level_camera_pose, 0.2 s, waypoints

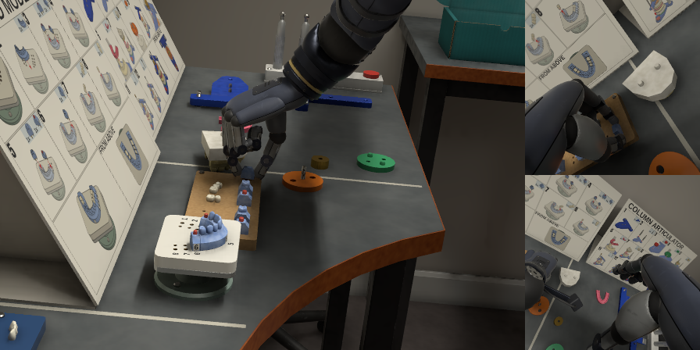R 129 161 1171, 0 100 0, -98 0 17, 96, tips 15 -12 123, 21 106 124, 4 106 125, -13 107 122, -28 104 102. L 19 439 1070, -2 100 0, 100 2 -3, 6, tips 15 -31 124, 16 -60 126, 6 -45 66, -10 -41 59, -21 -41 53. Camera 472, 3 39 92, 100 -9 0
R532540543500600500402500517096t500500500i500500500m500500500r500500500l500500500 L505610518498600500600502497006t500500500i500500500m500500500r500500500l500500500

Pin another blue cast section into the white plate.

L505606518498600500600502497000t501493499i501507498r500500499l500501500
